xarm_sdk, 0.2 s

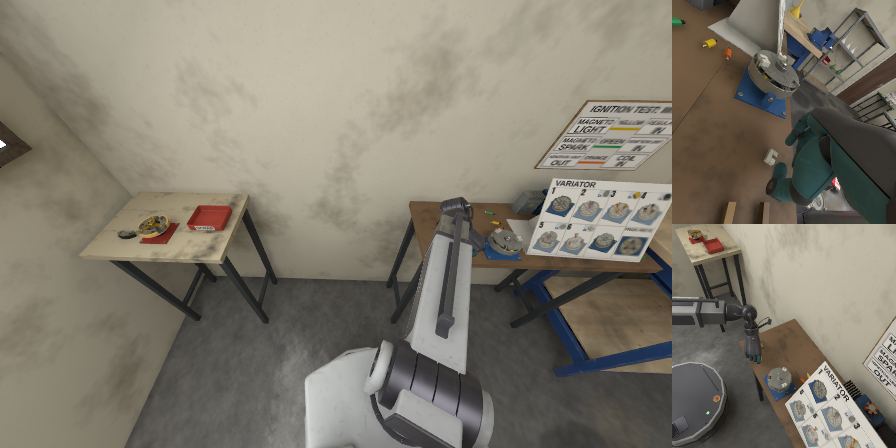R 456 -414 27, 0 0 -100, -54 -84 0, 12, tips 17 26 104, 17 70 106, 7 36 86, -9 32 78, -18 32 70. Base. Camera 31 159 760, 65 -9 -75, -14 -99 0
arm.set_servo_cartesian([455.9, -414.1, 26.7, 180.0, -0.2, -32.6])
arm.set_gripper_position(111)
arm.move_thumb(16.9, 25.7, 104.0)
arm.move_index(17.5, 69.9, 105.6)
arm.move_middle(6.6, 35.7, 86.4)
arm.move_ring(-8.9, 31.7, 78.3)
arm.move_little(-18.4, 32.4, 69.9)
base.move(0.0, 0.0, 0.0)

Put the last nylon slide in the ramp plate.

arm.set_servo_cartesian([455.5, -413.0, 26.8, 180.2, 0.3, -32.4])
arm.set_gripper_position(109)
arm.move_thumb(17.0, 24.9, 104.7)
arm.move_index(17.3, 69.3, 105.6)
arm.move_middle(6.6, 35.8, 86.7)
arm.move_ring(-9.0, 31.7, 77.9)
arm.move_little(-18.0, 32.3, 71.1)
